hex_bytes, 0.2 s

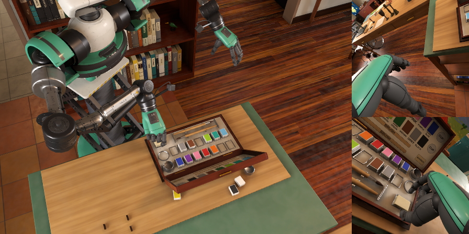R -62 1016 683, 0 100 -2, 39 -1 -92, 28, tips 15 16 124, 15 75 125, 6 42 67, -10 42 59, -22 41 53. L 213 927 1049, 1 100 0, -82 1 57, 96, tips 15 12 123, 21 -106 124, 4 -106 125, -13 -107 122, -28 -104 102. Base. Camera 1075, 0 79 61, 100 0 0

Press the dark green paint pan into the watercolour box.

7188E16D07FA80775AA0680080080080080C80780080682C8007F88178027FD811800800800800800800000800800800800800800800800800800800800800800800800800800
